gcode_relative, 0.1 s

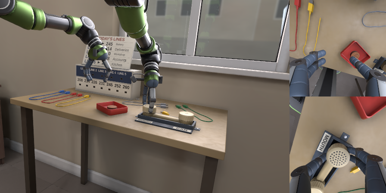R 500 -162 853, 1 0 -100, 77 64 0, 49, tips 0 -33 145, 12 31 146, -12 33 147. L 488 117 938, 0 0 -100, 34 -94 0, 60, tips 0 39 145, 12 -38 147, -12 -38 147. Base. Camera -194 -509 1066, 86 46 -21, 49 -87 8

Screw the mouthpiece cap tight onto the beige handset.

T1 G91 G1 X-0.2 Y-0.4 Z-0.1 A0.0 B0.1 C-11.5 S34.1
T2 G91 G1 X0.0 Y0.0 Z0.0 A0.0 B0.0 C0.0 S60.2
